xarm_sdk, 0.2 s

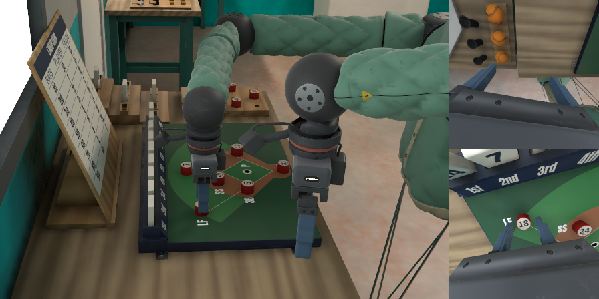R 618 257 875, 0 0 -100, 23 -97 0, 46. L 419 592 1062, 0 0 -100, 0 -100 0, 110. Base. Camera 457 1313 1538, 10 -89 -45, -99 -13 4
right.set_servo_cartesian([618.1, 257.0, 874.8, 179.8, 0.1, 13.6])
right.set_gripper_position(359)
left.set_servo_cartesian([419.4, 592.0, 1061.7, 179.9, 0.2, 0.0])
left.set_gripper_position(850)
base.move(0.0, 0.0, 0.0)

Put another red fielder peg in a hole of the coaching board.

right.set_servo_cartesian([623.6, 233.2, 895.6, 179.8, 0.0, 13.5])
left.set_servo_cartesian([419.2, 592.2, 1061.7, 179.9, 0.1, 0.0])
base.move(-0.1, 0.1, 0.0)
